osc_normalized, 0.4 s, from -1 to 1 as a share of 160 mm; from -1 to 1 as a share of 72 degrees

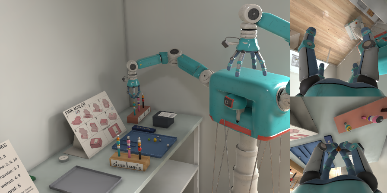R 312 -713 1022, 0 1 -100, -87 49 1, 10, tips 0 -12 122, 12 0 123, 0 12 123, -12 0 123. L 401 290 1399, 1 0 -100, 25 -97 1, 126, tips 0 73 123, 73 0 123, 0 -73 123, -73 0 123. Base. Camera 1399 1105 1713, -52 -80 -31, -83 55 -4

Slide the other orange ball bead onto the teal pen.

[-0.110, -0.217, 0.002, 0.001, -0.001, -0.023, 1.00, 0.000, 0.000, 0.000, 0.000, 0.000, 0.000, 0.000, 0.000, 0.000, 0.000, 0.000, 0.000, 0.000, 0.000, 0.000, 0.000, 0.000, 0.000, -1.00, 0.000, 0.000, 0.000, 0.000, 0.000, 0.000, 0.000, 0.000, 0.000, 0.000, 0.000, 0.000, 0.000, 0.000, 0.000]
